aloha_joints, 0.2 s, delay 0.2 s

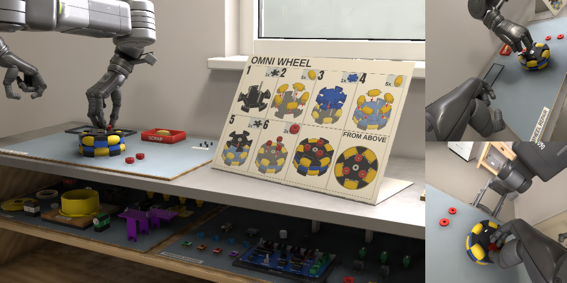R joints 87 12 -99 54 -60 99 54, 481 -78 80, 0 0 -100, -98 22 0, 13, tips 15 32 124, 24 61 125, 6 60 124, -10 43 56, -22 42 51. L joints 56 54 -58 128 51 -73 37, 423 154 135, -1 0 -100, -87 49 0, 14, tips 17 -27 106, 17 -67 108, 6 -44 74, -10 -40 66, -21 -39 60. Torso joints 252. Base. Camera -662 -1024 361, 86 47 -22, 48 -88 -1
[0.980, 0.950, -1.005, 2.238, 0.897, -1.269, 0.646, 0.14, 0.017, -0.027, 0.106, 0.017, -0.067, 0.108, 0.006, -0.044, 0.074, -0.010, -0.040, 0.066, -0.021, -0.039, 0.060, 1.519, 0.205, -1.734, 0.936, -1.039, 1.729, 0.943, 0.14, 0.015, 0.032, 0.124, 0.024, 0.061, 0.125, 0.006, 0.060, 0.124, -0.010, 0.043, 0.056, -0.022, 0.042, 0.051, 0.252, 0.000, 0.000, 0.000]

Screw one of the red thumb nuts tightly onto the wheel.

[0.979, 0.951, -1.005, 2.238, 0.897, -1.268, 0.645, 0.14, 0.017, -0.027, 0.106, 0.017, -0.067, 0.108, 0.006, -0.044, 0.074, -0.010, -0.040, 0.066, -0.021, -0.039, 0.060, 1.502, 0.522, -1.693, 1.331, -1.004, 1.173, 1.738, 0.00, 0.017, 0.044, 0.120, 0.022, 0.054, 0.123, 0.006, 0.056, 0.123, -0.010, 0.042, 0.056, -0.022, 0.041, 0.052, 0.252, 0.000, 0.000, 0.000]
